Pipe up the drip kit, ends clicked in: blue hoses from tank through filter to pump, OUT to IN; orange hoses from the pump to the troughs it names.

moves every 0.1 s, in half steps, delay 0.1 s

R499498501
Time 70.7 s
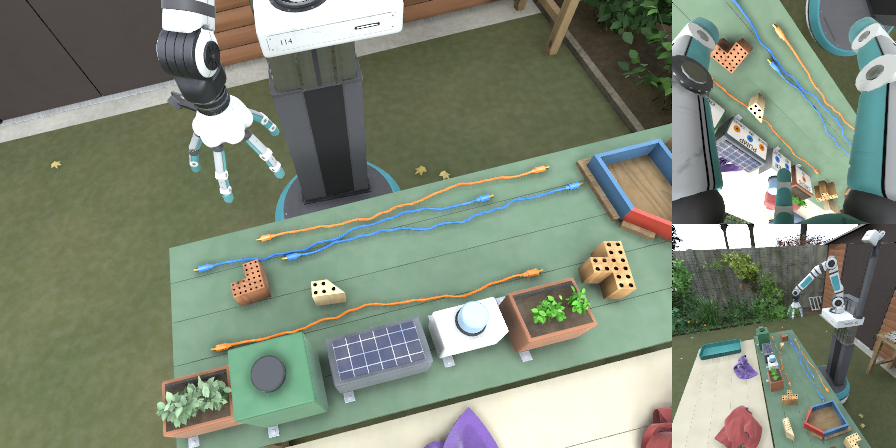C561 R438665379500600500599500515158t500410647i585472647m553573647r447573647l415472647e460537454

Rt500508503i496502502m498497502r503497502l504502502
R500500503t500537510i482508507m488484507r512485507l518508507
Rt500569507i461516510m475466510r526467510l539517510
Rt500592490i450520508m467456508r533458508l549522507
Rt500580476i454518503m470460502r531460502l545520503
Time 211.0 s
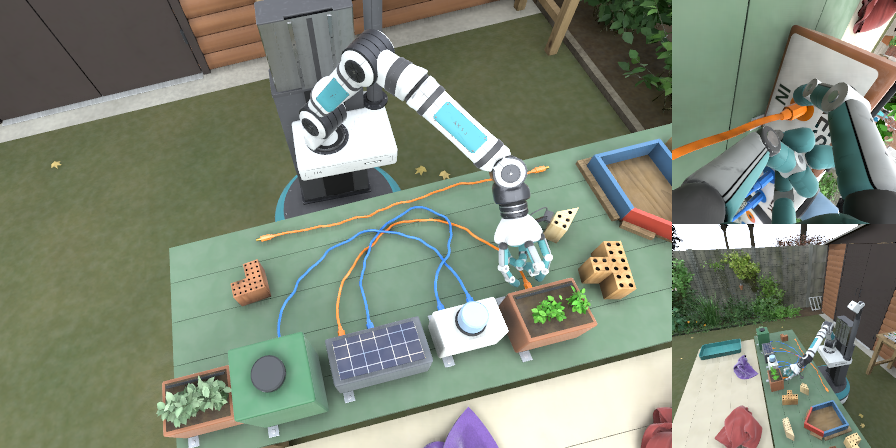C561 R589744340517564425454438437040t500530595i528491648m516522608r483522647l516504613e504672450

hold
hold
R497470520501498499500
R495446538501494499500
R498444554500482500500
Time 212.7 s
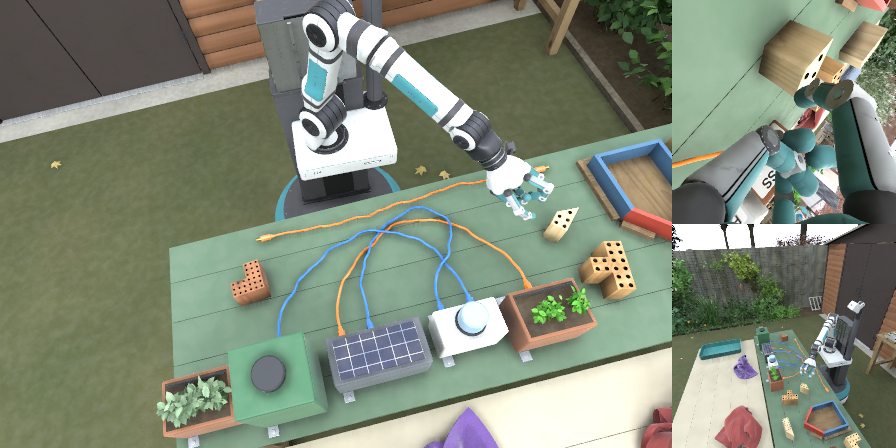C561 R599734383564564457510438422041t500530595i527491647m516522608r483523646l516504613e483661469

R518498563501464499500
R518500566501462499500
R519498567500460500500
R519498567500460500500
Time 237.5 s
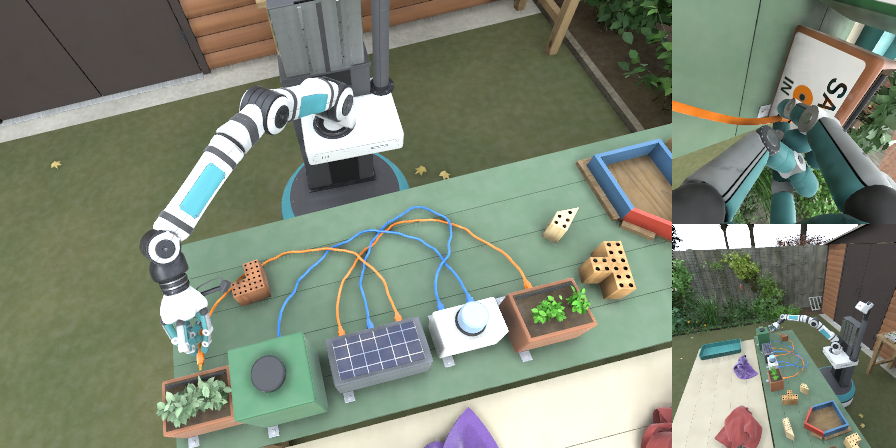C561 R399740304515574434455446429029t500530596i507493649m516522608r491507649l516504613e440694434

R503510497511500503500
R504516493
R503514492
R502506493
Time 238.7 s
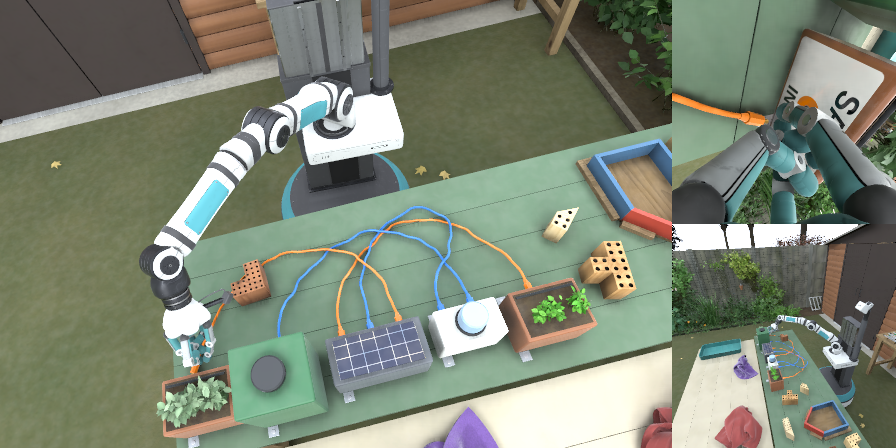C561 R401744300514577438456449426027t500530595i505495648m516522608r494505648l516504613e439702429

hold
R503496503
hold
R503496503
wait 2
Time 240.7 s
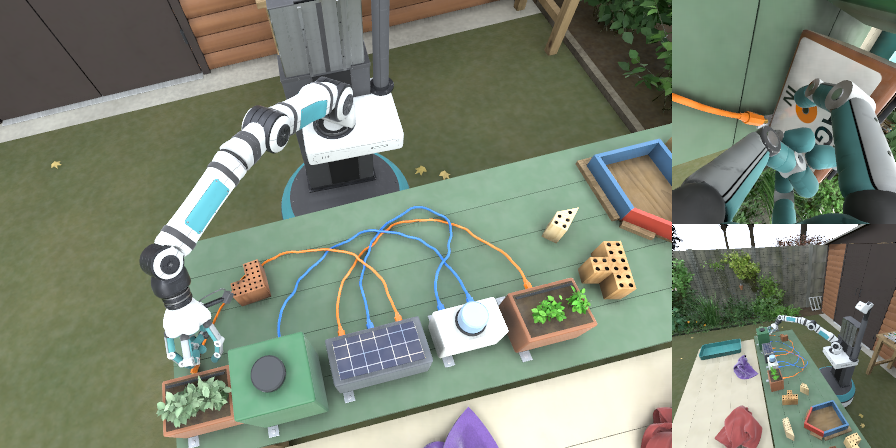C561 R401744300514577438456449426041t500530595i527492647m516522608r483523647l516504613e440701429

R490494518487528501500
R486502511489528500500
R481504506489528500500
R481502504487528501500
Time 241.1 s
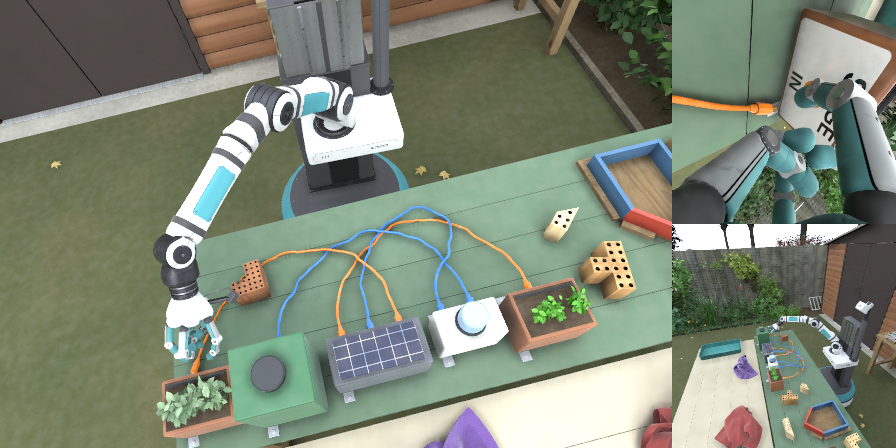C561 R397744302499571430441443443041t500530596i527491646m516522608r483523647l516504613e445688437

R483502502487528501500
R486502502489526500500
R491500503
R497498503499504501500
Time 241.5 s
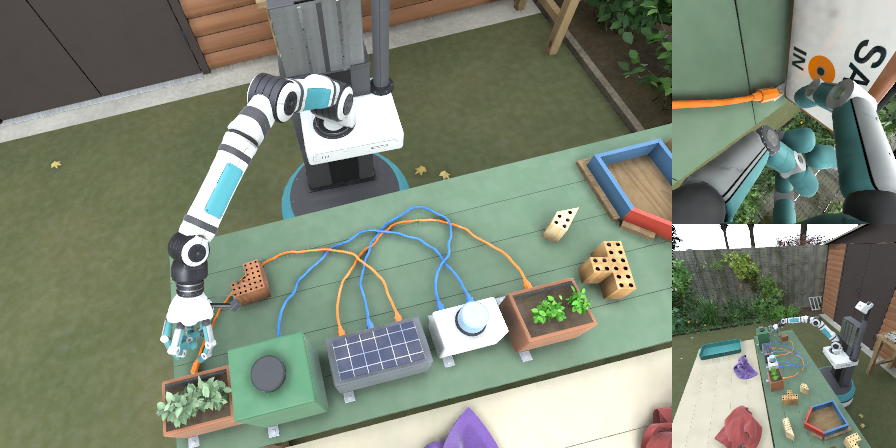C561 R393744302485565425432439460041t500530595i527491646m516522608r483523647l516504613e447685439

hold
hold
R500528503500502500500
R500554503500504500500
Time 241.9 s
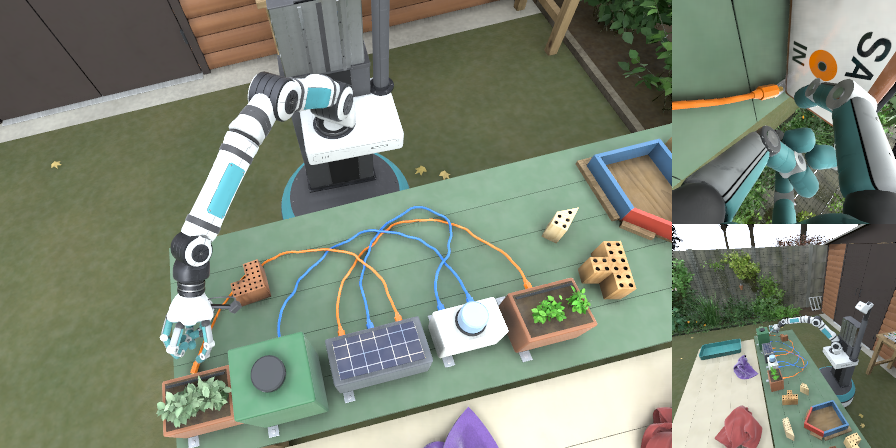C561 R393744303484565425432438461041t500530596i527491646m516522608r483523647l516504613e447685439

R501552501
R501532501
R501520504
R501512504
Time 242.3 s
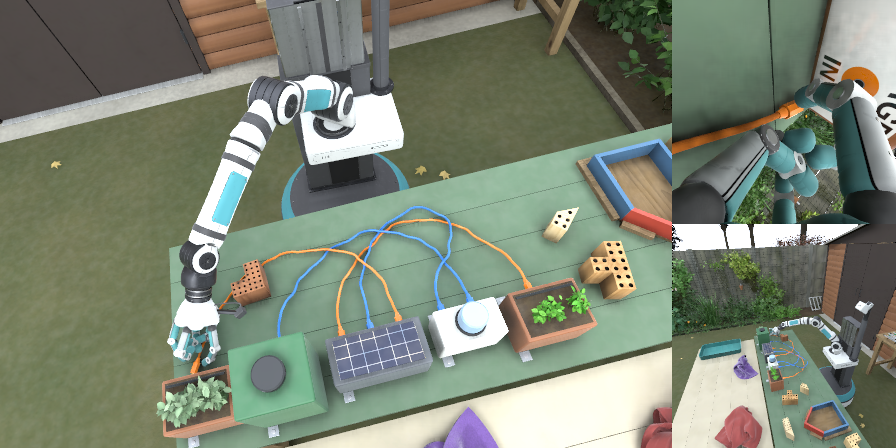C561 R393755303483565426431438462041t500530596i527491646m516522608r483523647l516504613e447687438

R500504503
hold
hold
hold
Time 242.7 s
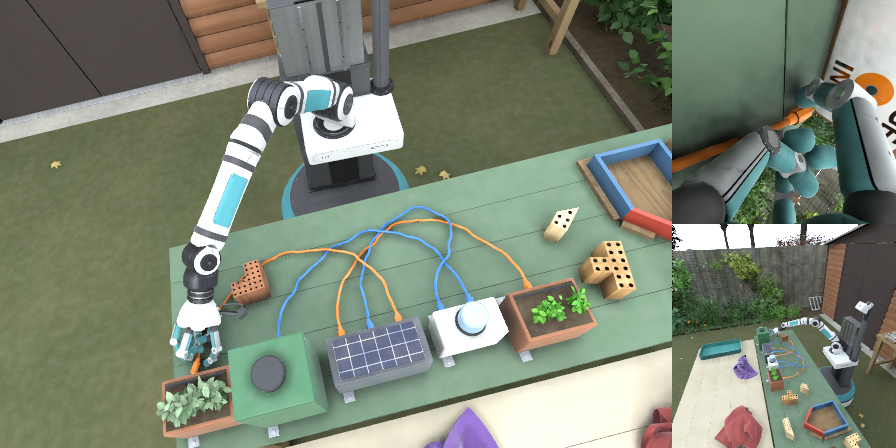C561 R393757303483565426431438462041t500530596i527491646m516522608r483523647l516504613e446687437

Ri491503501r506492501
hold
Ri491503501
Ri490503499r505492499
R501498501i489503498r505491499
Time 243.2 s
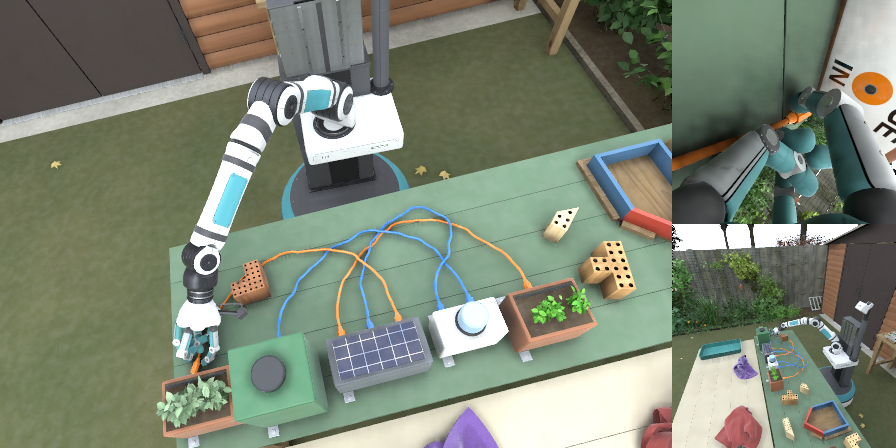C561 R393757303483565426431438462035t500530595i518495648m516522608r489516648l516504613e446687437

Ri489502498r504491499
Ri489502498r504490498
Ri489502497r504489496
Ri487502495
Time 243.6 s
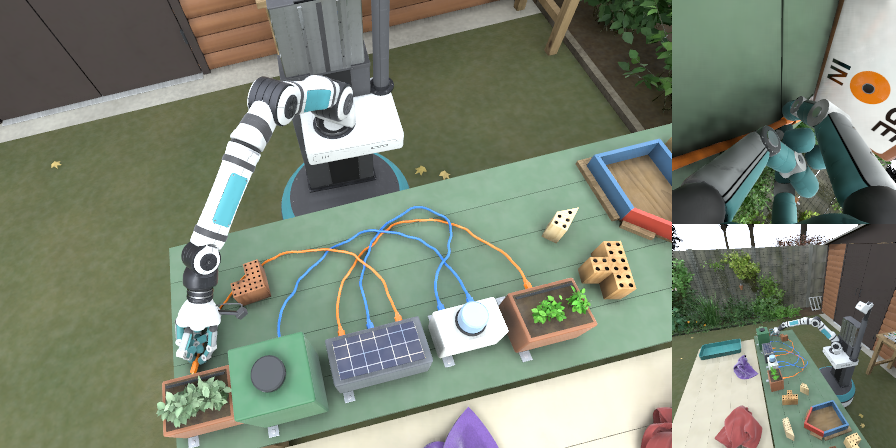C561 R393756303483564425431438462031t500530596i510497647m516522608r493511649l516504613e446687437

Rr503491496
Ri490502495r504492496
hold
R500502503
R498492504
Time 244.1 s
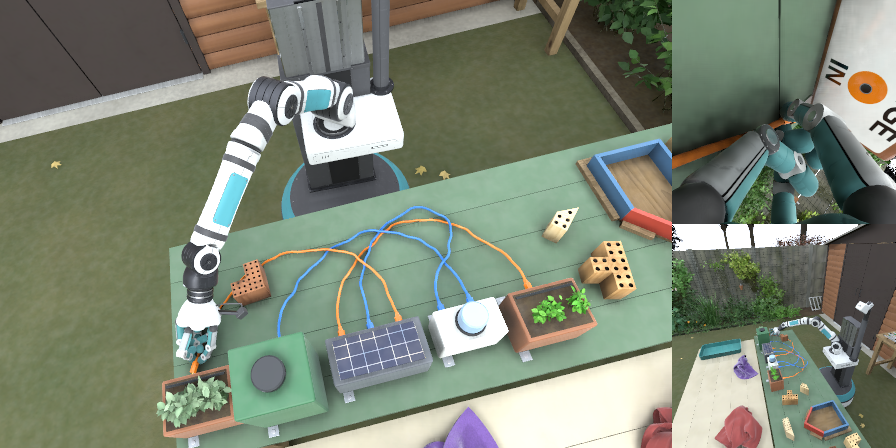C561 R393756303483564425431438462030t500530596i508497648m516522608r492510649l516504613e447687437

R498478507501496499500
R498468507503484500500r506494497
R498464507503474500500
R501466507504470499500
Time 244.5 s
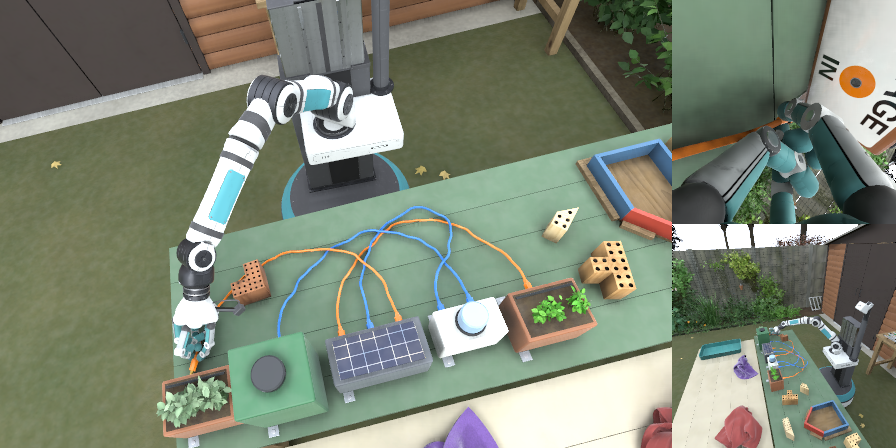C561 R393752303487565425433439458030t500530595i506495647m516522608r490508649l516504613e446686438

R508468506506468500500
R514474503504468502500
R521480502503470500500
R524486502504476499500
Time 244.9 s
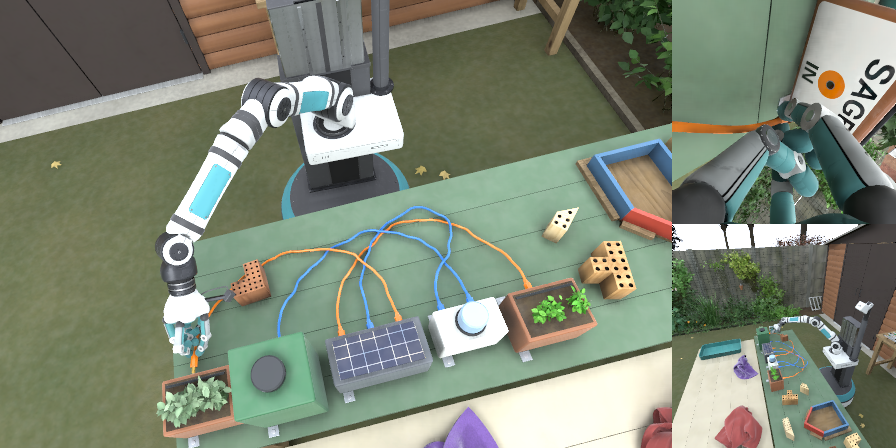C561 R395746304506568427447440439030t500530596i507495647m516522608r490507649l516504613e441690437

R524490502504480499500
R516494502501488499500
R504498502500496500500
hold
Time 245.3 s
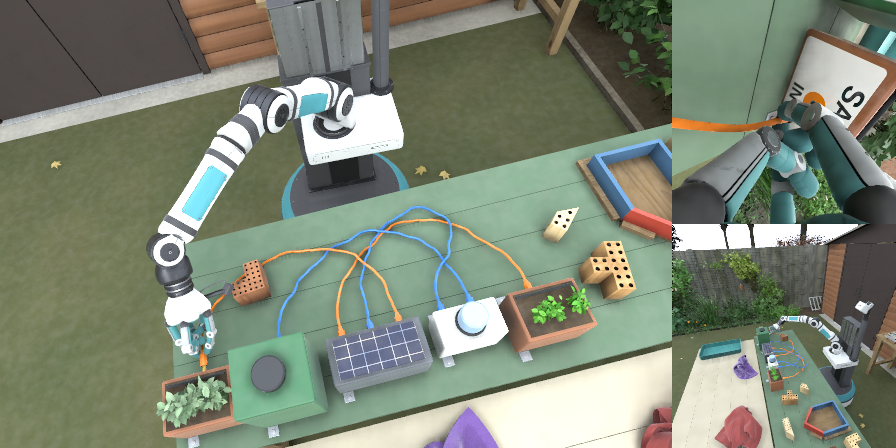C561 R399744304516570430455442432030t500530595i507495647m516522608r490507650l516504613e440692436

hold
R506496497497504500500
R509494492497508500500
R509496492
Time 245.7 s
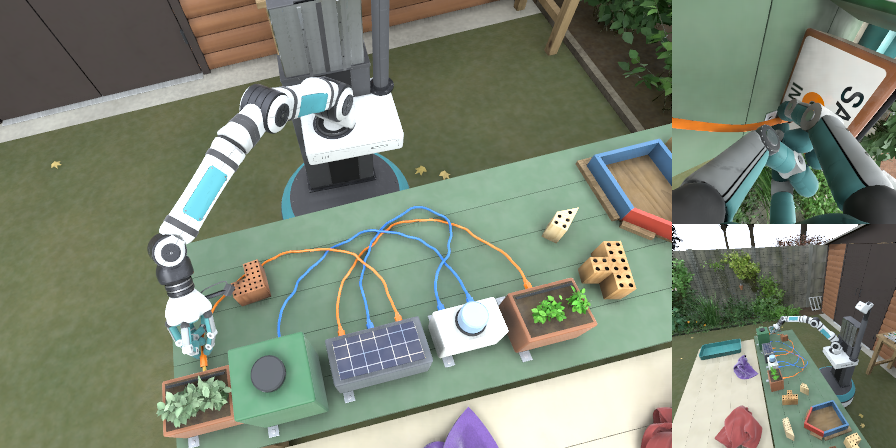C561 R400744303514569429453441434030t500530596i507495647m516522608r490507650l516504613e441691436

R504498493
R503498494
R503496494
R503496494
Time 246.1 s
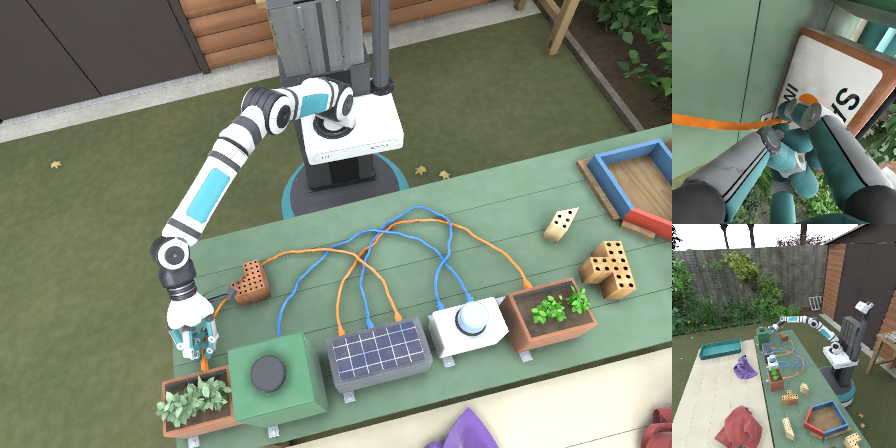C561 R401744302513569429452442434030t500530595i507495647m516522608r490507649l516504613e442692435

R503496494
hold
hold
hold
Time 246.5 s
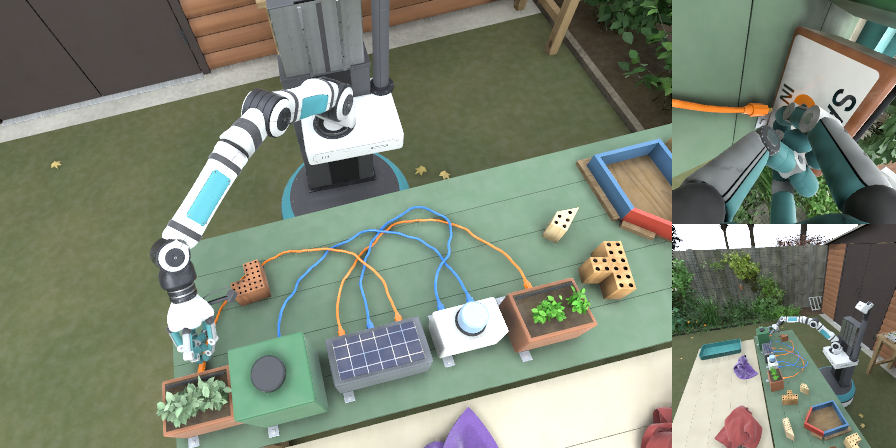C561 R401744300513569429452441434027t500530596i503497645m516522608r494505648l516504613e441693434

hold
hold
Ri510499501r496509501
hold
Ri510499501r496509501
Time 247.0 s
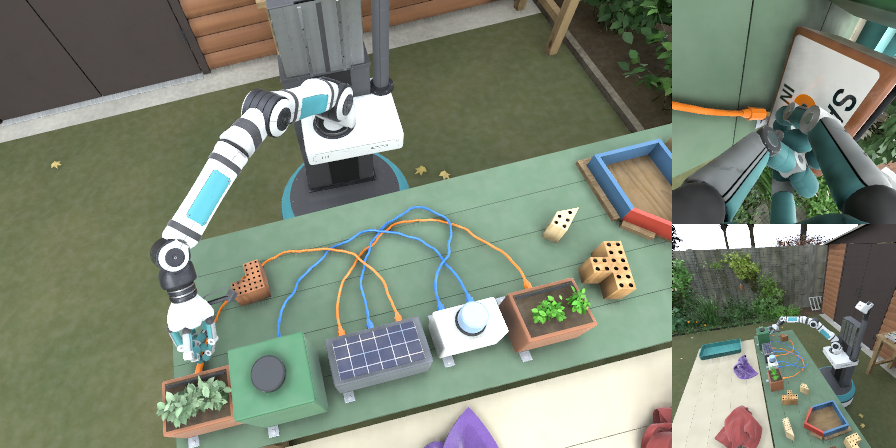C561 R401744300513569429452441434028t500530595i504497645m516522608r493506648l516504613e441693434

Ri509498501r495508500
Ri509497500r495508500
Ri509497500r494508500
Ri510497500r494508499
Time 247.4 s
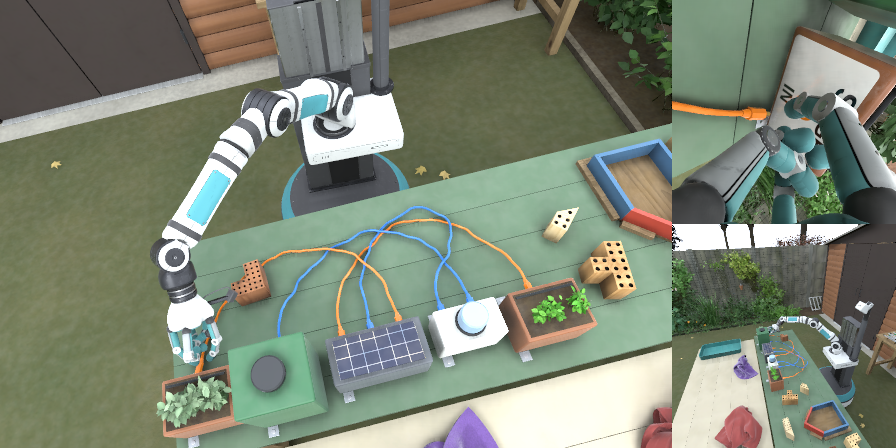C561 R401744300513569429452441434036t500530596i516495646m516522608r487518648l516504613e441693434

Ri509497501r497504498
hold
hold
R497496508497512500500
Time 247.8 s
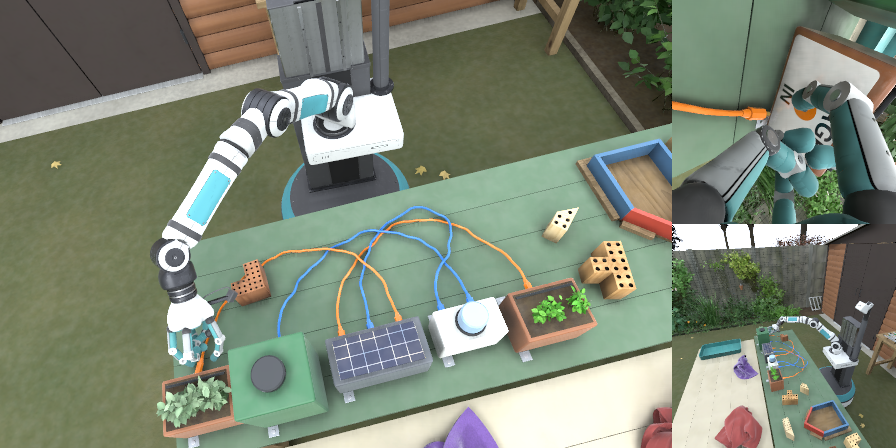C561 R401744300513569429452441434041t500530595i526491646m516522608r484523646l516504613e441693434

R491496514494524500500
R487496515494528500500
R483500508494530500500
R482502501494530500500
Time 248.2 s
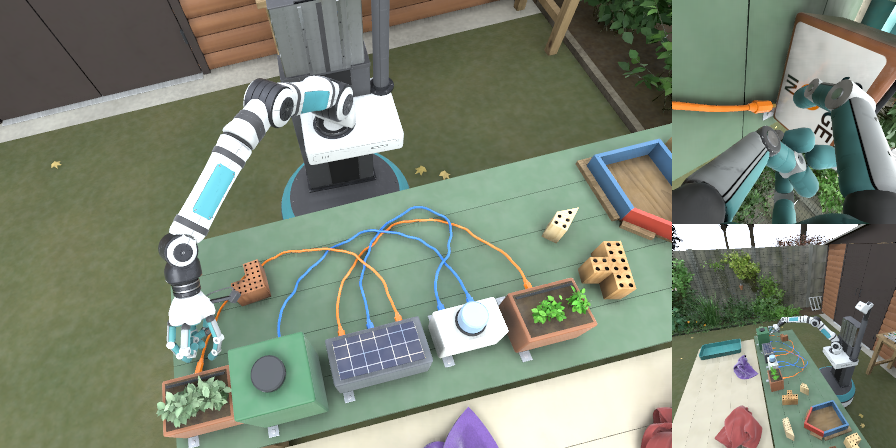C561 R399744302503567426444440444041t500530596i527491647m516522608r484523646l516504613e444688438

R483502499496526501500
R490500501497516500500
hold
hold
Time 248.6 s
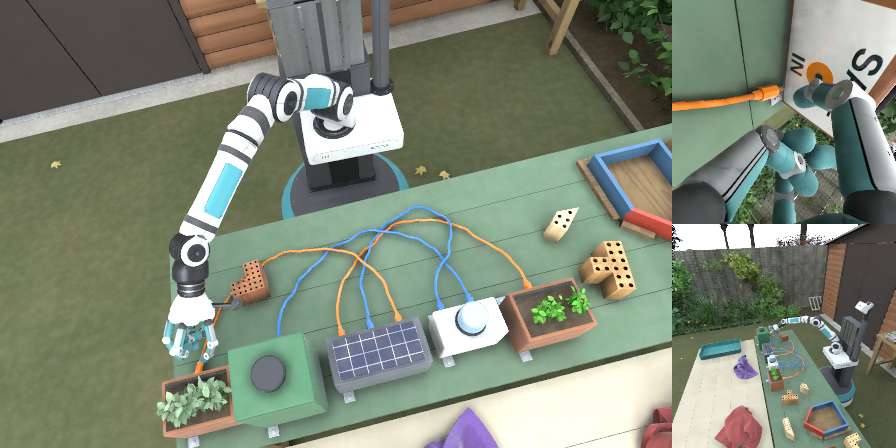C561 R395745302489564424434438457041t500530596i527491647m516522608r484523646l516504613e446685439

hold
R501528504
R501554504501500501500
R501550501
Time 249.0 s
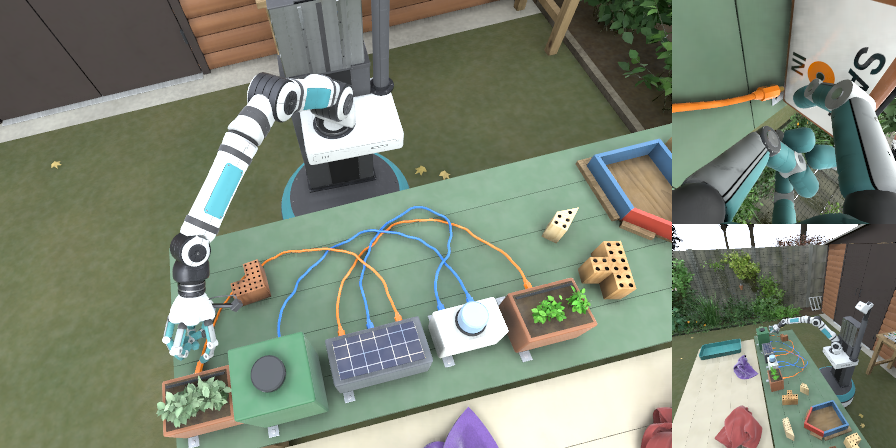C561 R395749302489565424434438457041t500530596i527491647m516522608r484523646l516504613e446686438

R501532501
R500520503
R500512503
hold
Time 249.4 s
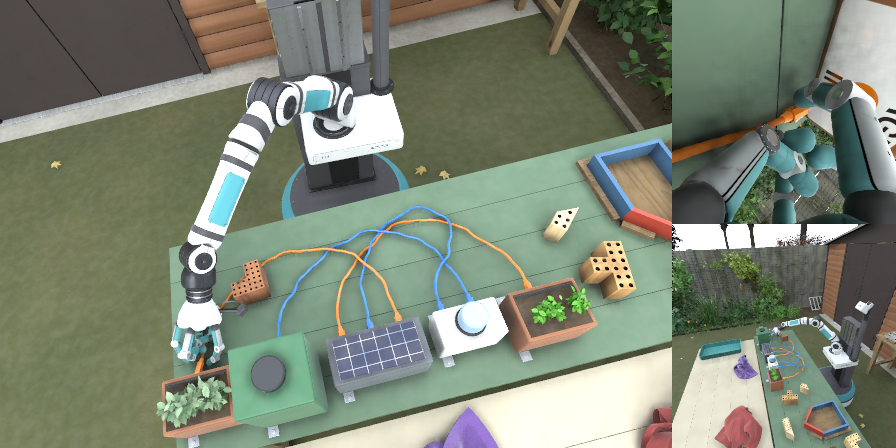C561 R395756302489565425434438457041t500530596i527491647m516522608r484523646l516504613e446687437

hold
hold
Ri491503501r506492501
hold
Ri491503501
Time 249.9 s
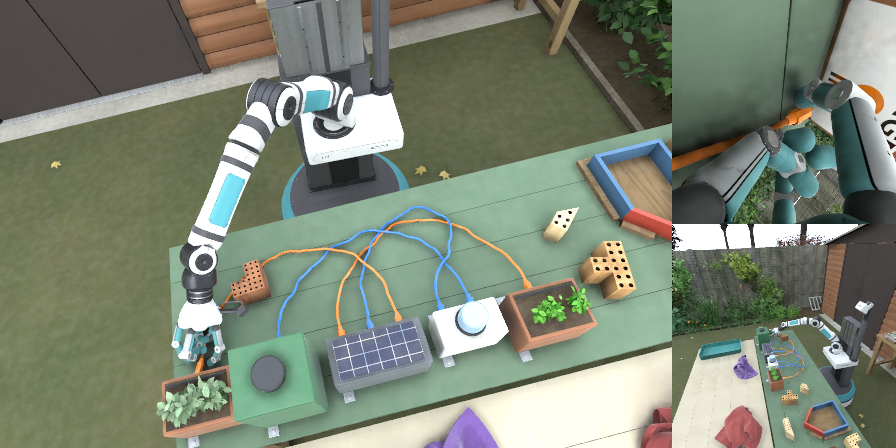C561 R395757302489565425434438457040t500530595i526491647m516522608r484522647l516504613e446688437

Ri491503500r506491499
Ri491502499r507490497
Ri490502499r507490497
Ri489501498r506490497
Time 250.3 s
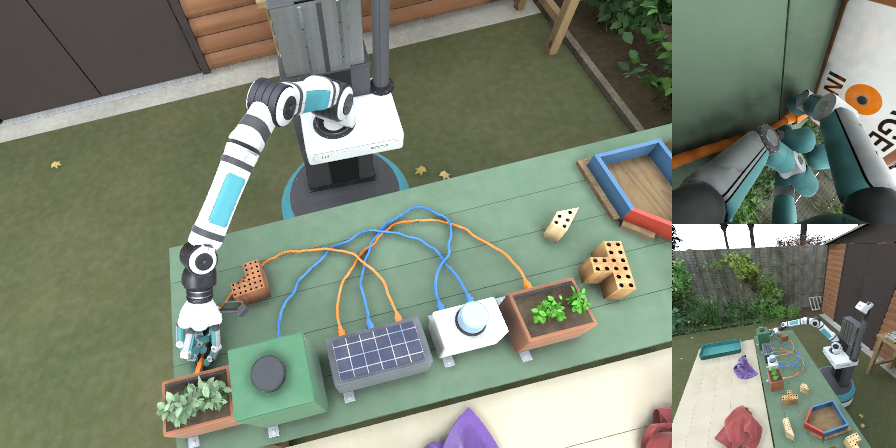C561 R395756302489565425434438457030t500530596i515496648m516522608r493511647l516504613e446687437

Ri489500497r506490496
Rr507488494
Rr508487492
Ri491501496
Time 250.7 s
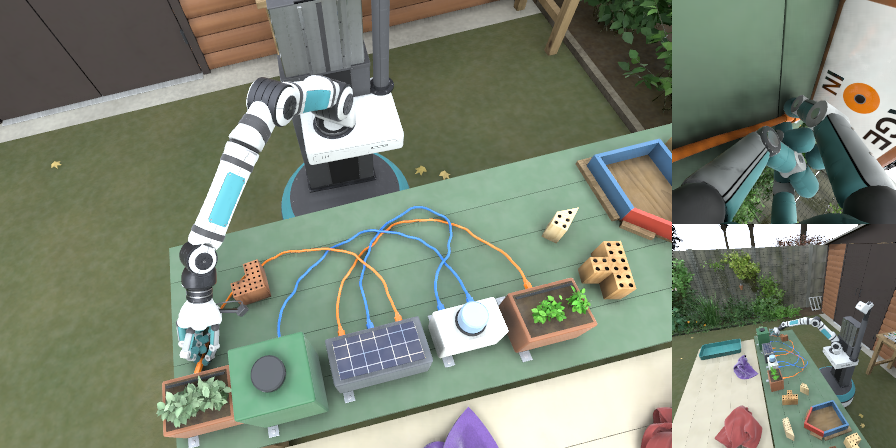C561 R395756302489564424434438457028t500530595i513496650m516522608r494507647l516504613e446687437

Ri491502496r508489492
R503502503
R501490507501498499500
R500474511501492499500r508491493
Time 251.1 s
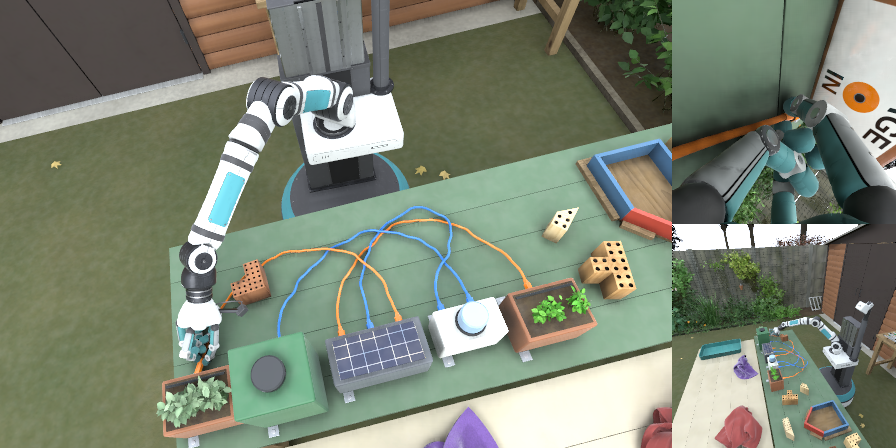C561 R395756302489565424434438457027t500530596i513495650m516522608r495505647l516504613e446687438

R497462514503480500500i491505495
R498458516504470502500r508494494
R504462519506466500500
R509466522504468499500
